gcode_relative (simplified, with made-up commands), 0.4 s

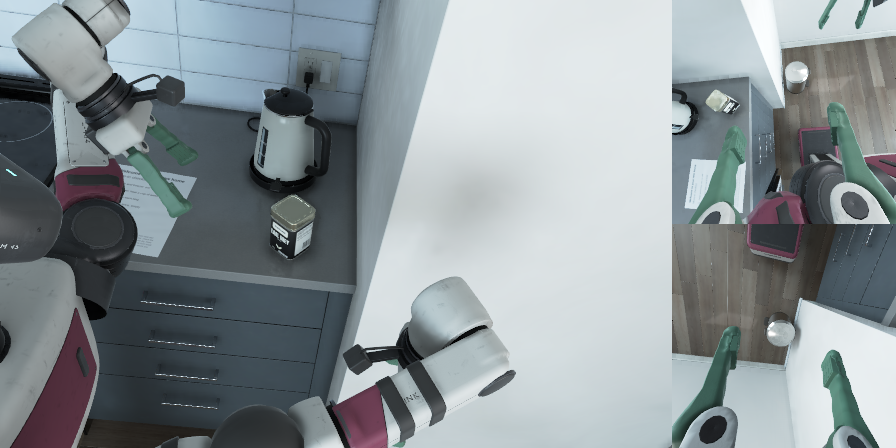R 515 78 1154, -6 6 -100, 7 100 6, 100. L 197 259 1339, 58 3 -81, 15 -99 7, 100. Camera 357 -281 1807, 7 72 -69, 99 3 13

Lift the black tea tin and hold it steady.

T1 G91 G1 X-8.4 Y7.1 Z-5.3 A8.4 B9.4 C-8.2 S100.0
T2 G91 G1 X78.5 Y5.0 Z-44.3 A-5.9 B10.7 C-8.6 S100.0
